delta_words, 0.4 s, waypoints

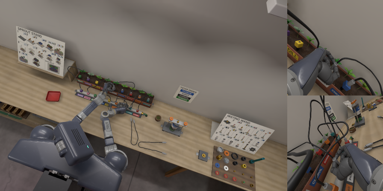R 28 1396 746, 21 38 90, 97 -2 -22, 2, tips 18 34 106, 19 57 108, 6 45 63, -10 43 56, -22 42 51. L -69 1338 886, 83 34 44, 46 3 -89, 1, tips 18 -34 106, 19 -56 108, 6 -45 63, -10 -43 56, -22 -42 51. Base. Camera 1471, 13 85 51, 99 -15 0

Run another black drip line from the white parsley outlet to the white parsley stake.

R left 1 down 19 tipnear 1 tipright 2 close 1t503518491i504480485m500499500r500500500l501500500 L left 1 down 23 tipaway 3 close 1t503483493i505520483m500501500r500500500l501501501 B500500500
